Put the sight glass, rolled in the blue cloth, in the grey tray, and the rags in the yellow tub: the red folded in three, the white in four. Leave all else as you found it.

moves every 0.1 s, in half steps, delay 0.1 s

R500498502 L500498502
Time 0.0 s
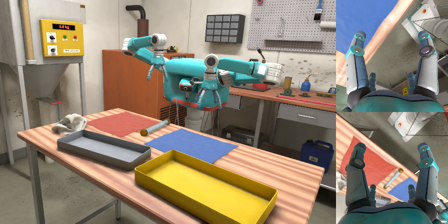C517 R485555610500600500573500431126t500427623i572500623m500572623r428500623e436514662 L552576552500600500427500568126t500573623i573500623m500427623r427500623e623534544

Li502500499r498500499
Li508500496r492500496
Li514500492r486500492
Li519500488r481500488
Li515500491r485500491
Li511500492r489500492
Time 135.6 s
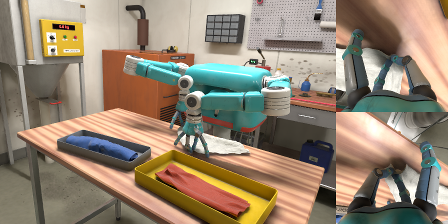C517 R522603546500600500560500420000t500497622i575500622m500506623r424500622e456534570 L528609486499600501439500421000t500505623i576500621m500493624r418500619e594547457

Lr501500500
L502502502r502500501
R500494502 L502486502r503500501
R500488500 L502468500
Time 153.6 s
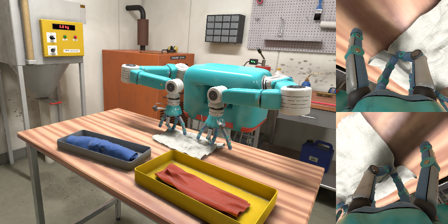C517 R508605534500600500561500579000t500490622i576500622m500502622r425500622e450544577 L553604498500600500439500421000t500520621i579500621m500509619r425500622e609543452

R503428504 L505428505500498500500
R503424504500498500500 L506424507
R503422504 L506424507500498500500
R503422504502498500500 L505422505500496498500
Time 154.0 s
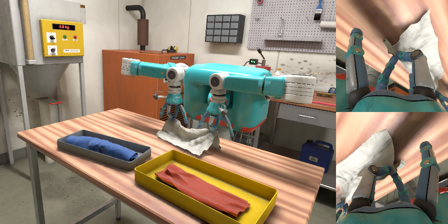C517 R509590535500600500560500580000t500490622i576500622m500502622r425500622e451535578 L553589499500600500440500420000t500520621i579500621m500509619r425500622e610534453

R503424504 L505422505
R503426504500498500500 L503426505500498500500
R497464496 L498464498
R491518487500498500500 L492518489
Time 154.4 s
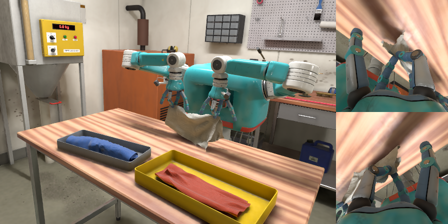C517 R509576535500600500559500581000t500490622i576500622m500502622r425500622e452527579 L554575500500600500441500419000t500520621i579500621m500509619r425500622e611525455

R483552479e493528497 L486552480
R481560475 L481560475498500500500
R480556471496500503500 L478556474496500503500
R475550466495500503500 L475552468496500503500
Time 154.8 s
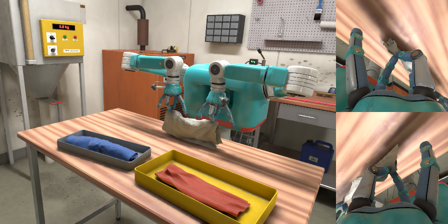C517 R506582531500600501558500581000t500490622i576500622m500502622r425500622e451531578 L551581496500600500442500419000t500520621i579500621m500509619r425500622e610529454

R469546459495500503500 L469546459495500505500
R464542454493500506500 L466542454493500506500
R464538452491500506500 L464538452491500506500
R464536452491500506500 L464536452491500508500
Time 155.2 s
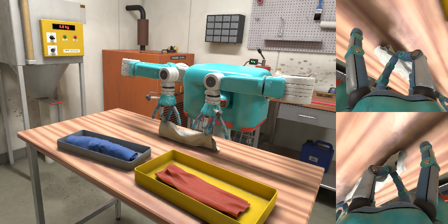C517 R500592523498600497558503581000t500490622i576500622m500502622r425500622e451538577 L545590489498600497442496419000t500519621i579500621m500509619r425500622e609536453

R466534454489500508500 L467534456489500508500
R468530455488500511500 L469532457487500509500m500524478
R469528459486500511500 L470528461486500511500
R470524463484500511500 L470526461484500513500e494508501
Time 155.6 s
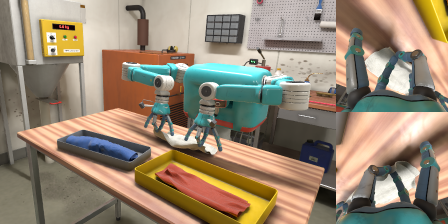C517 R491601512491599489557514581000t500490622i576500622m500502622r425500622e452543574 L537599477492599489442487419000t500519621i579500621m500509619r425500622e607541453

R472522465484500511500 L472522465484500513500
R478520470484500511500 L478518470486500511500
R486512480t500518488i503500499m500476479r497500499 L486512480489500508500t500484492i503500498m500516485r497500499
R494502493495502503500t500502496i511500494m500498493r488500494 Lt500495498i509500495m500493499r488500494
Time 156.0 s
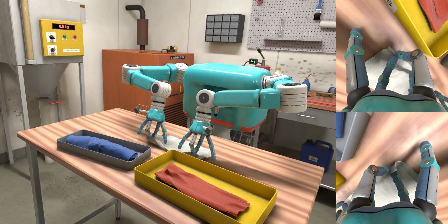C517 R485606504483596478555527579000t500490622i576500622m500502622r425500622e452546574 L530605469484596479444473422000t500520621i579500621m500509619r425500622e606543453

Rt500487500i514500492m500520500r487500493 Lt500505502i514500491m500469504r487500493
R503496504500500500500t500482501i516500489m500525501r486500491 Lt500509502m500467504r487500491
R500498502t500482503i512500491m500526503r490500493 Lm500470503r490500493
Rt500491502m500515502r491500493 Li504500496m500482501r491500493
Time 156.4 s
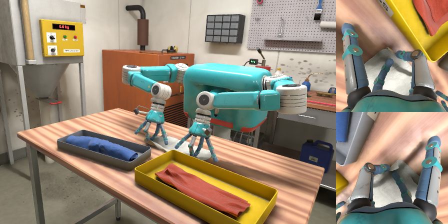C517 R484607503482596477556530578020t500480622i589500614m500514621r413500616e452546574 L529606468482595476444470422020t500523622i590500614m500489622r413500616e606543453

Rt500498501i503500497m500506501 Li504500497m500492500
Ri502500498m500501500
hold
Li503500497
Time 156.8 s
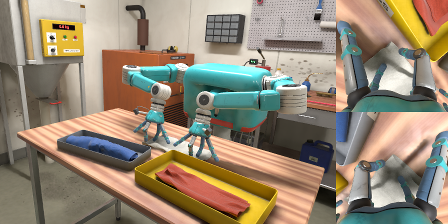C517 R484607502482596477556529578043t500472624i596500609m500528623r404500609e452546574 L530606468482595476444470422042t500528623i593500611m500473623r404500609e606543453

Li503500497
Li503500497
R502496502 Li502500498
R500484498 L498484498
R497464495 L494466493502500500500
R495444497505500497500e502462500 L497444495505500497500i502500498
R500428502509500492500e504456499 L500428502509500492500m500499500e500480500
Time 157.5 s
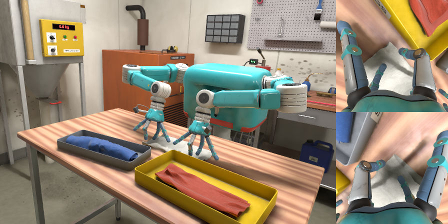C517 R484604502482596477556529578042t500472624i596500608m500528623r404500609e452545573 L529603467482596477444471422042t500528623i592500612m500473623r404500609e606542453

R495424517511500492500e502474500 L498430513510512490500i502500498e493466506
R481434539513500491500 L495444526508530488500t500502500i505500496m500498500
R466446554511500492500e477466549 L488458533504546489500
R460464563507500494500e474466562 L485482538504556489500m500498500
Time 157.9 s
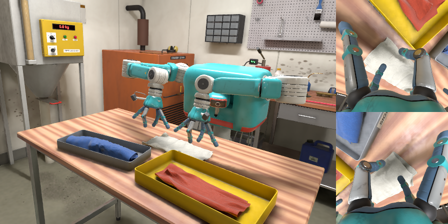C517 R482589505488598484557520580042t500472624i596500608m500528623r404500609e451538576 L528589469487598485435480427043t500529623i592500613m500472623r404500609e604535455

R458468564505500495500e473480569 L483488536502560491500t500502500m500498500
R456470566507500494500 L481490537500560492500m500498500
R456470566507500496500 L481488539501560494500t500502500m500497500
R456470564507500496500 L483488538501560494500m500498500
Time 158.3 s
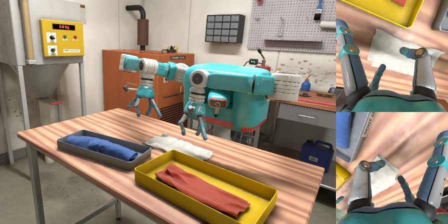C517 R473582519492599489558513580042t500472624i596500608m500528623r404500609e446533590 L525586477489599491409487461048t500531623i596500609m500469623r404500609e599534457

R456470564507500496500 L483490536500560492500t500502500m500497500
R454470564505500495500 L481490537500560492500t500502500m500498500
R454470566505500495500 L481490539502560491500t500503500m500498500
R456470566507500496500 L483488538500560492500t500502500
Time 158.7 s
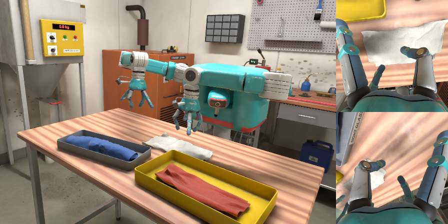C517 R464577531495600494558508581042t500472624i596500608m500528623r404500609e443530605 L521585484492600496400492499052t500533623i596500609m500467623r404500609e592534460

R457470562507500496500e502482561 L483488536501558494500t500502500m500498500
R459472559505500497500 L482490534501556494500m500498500
R468476551505500497500 L486492529501548494500t500502500m500498500
R475482538504500497500 L489494525501536494500
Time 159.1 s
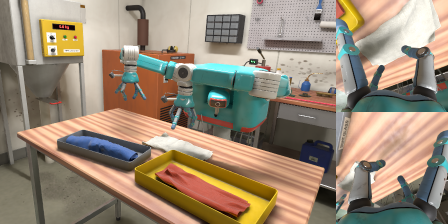C517 R453571546498600498558502581042t500472624i596500608m500528623r404500609e443527618 L517583493497600499411498546057t500535623i596500609m500465623r404500609e584534464

R486488521 L495494513502520498500t500501500
R496494509
hold
hold
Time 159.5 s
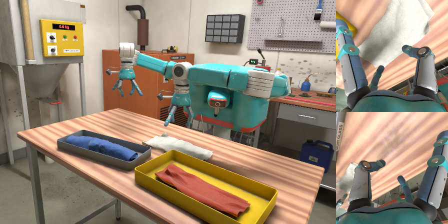C517 R450568552500600500558500581042t500472624i596500608m500528623r404500609e444526623 L515582496500600500421500561060t500537623i596500609m500464623r404500609e581534466

R514504491 L507502496498488500500t500499500
R531514481500502500500m500499500 L516506491498476500500t500499500m500501500
R549522470500504500500 L527510482500464500500t500496499i500500499m500506499
R560530463500506500500t500502499 L532512479500452500500t500497500m500503500
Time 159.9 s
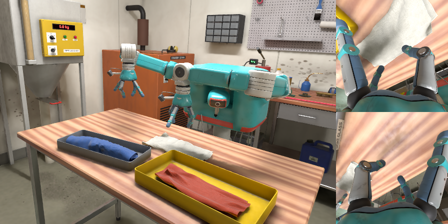C517 R453570550500600500559500581042t500472624i596500608m500528623r404500609e444527621 L517583495500600500416500554059t500536623i596500609m500464623r404500609e583534465

R567534460500508500500t500501499 L536514476500446500500t500496499m500506499
R571536457500508500500t500502499e500508439 L538514476500444500500t500491498i499500501m500513497r503500502
R572534455500508500500t500505499i498500502m500495499r501500501 L538514476500444500500t500499500i503500497m500502500r500500499
R572534455500508500500t500501500i501500500m500499500r500500499 L538514476500444500500t500494499i502500498m500508498r501500501
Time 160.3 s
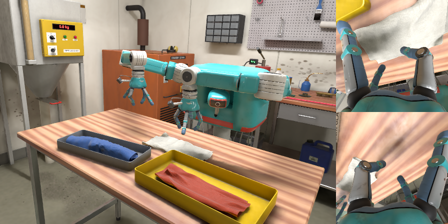C517 R466578541500600500563500578040t500474623i596500608m500527623r404500609e443529609 L524586490500600500402500519047t500531622i593500612m500471622r405500609e590535460

R571534457500506500500t500502500i499500501m500496499r501500500 L538514476500444498500t500500502i504500496m500497502r498500498
R571534457500506498500t500498501i500500499m500501501r499500499 L538514476500444498500t500498500i503500497m500503500r499500500
R570534455500508498500r497500497 L538514476500444500500t500500501i504500496m500498501r500500499
R571536457500508500500t500499500m500501500r497500497 L538514476500444500500t500497499i504500497m500504499r499500499
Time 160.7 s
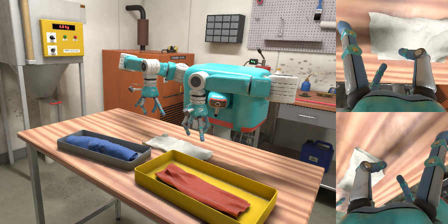C517 R482585531500600500567500574035t500476623i595500610m500524622r407500611e445533593 L532590484500600500403500477040t500528623i592500612m500474622r405500610e599536456

R569534457498506500500i503500497m500500501r497500497 L536514476500446500500t500493498i502500499m500510497r502500501
R563530461498506500500i503500497m500499500r498500498 L532512479500450500500t500500501i503500497m500501500r499500499
R549524472500506500500r498500498e528510447 L525508485500460500500t500497500i501500499m500505499r501500501
R535516481 L518506488500472500500t500501501i503500498m500495502r498500499
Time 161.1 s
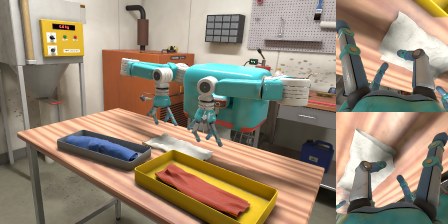C517 R496593522500600500571500571037t500475623i593500611m500525623r407500611e451538577 L539594479500600500420500440030t500523622i594500611m500480621r406500610e607537453

R518506490r498500498 L511502494500486500500t500498499m500502500r499500500
Rr498500498 Lt500501501m500496502r499500499
Rr498500498
Rr498500498 Lr499500499
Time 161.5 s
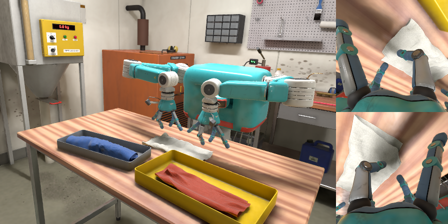C517 R501596518500600501572500570036t500475623i593500612m500525623r408500612e453538573 L542595477500600500428500430031t500523622i595500609m500478622r404500609e610538453

R500500502r496500496 L500500502
R502516500 L502516502r497500497
R502534498 L506534501
R502544498 L506544501r498500498
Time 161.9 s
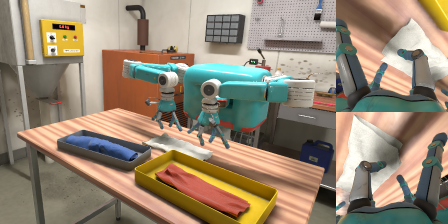C517 R501597518500600500572500570036t500475623i593500612m500525623r408500613e453539573 L542596477500600500428500431035t500525623i596500608m500476623r405500610e610538452

R502544498 L506544501
R502536500 L504536501r498500498e498512500
R502526500 L502528502r497500497e496506501
R500522502 L500520500e496512501
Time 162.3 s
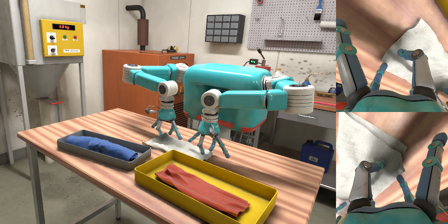C517 R501606518500600501572500570036t500475623i593500612m500525623r408500612e454545572 L543605477500600500428500431036t500525623i596500608m500476623r405500610e611543452

R500520502 L502518502
R500508500 L500508500
L502504502
Rm500501500 Lt500501500
